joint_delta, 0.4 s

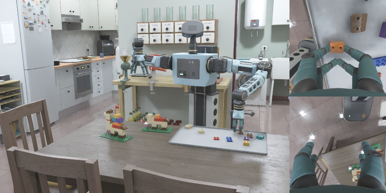R joints 99 88 -62 133 117 -116 -39, 292 -318 334, 0 0 -100, 0 100 0, 112, tips 19 -66 131, 19 66 131, -19 66 131, -19 -66 131. L joints 96 116 -124 124 -109 68 30, 252 460 24, 0 0 -100, 95 30 0, 24, tips 18 19 130, 19 -22 131, -19 -5 126, -19 5 126. Torso joints 655. Camera 1879 1183 609, -72 -66 -21, -67 74 -2

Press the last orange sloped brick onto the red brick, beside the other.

Rt500500500i500500500m500500500r500500500 L497509535522514532475485t500469484i500547469m500527480r500474480
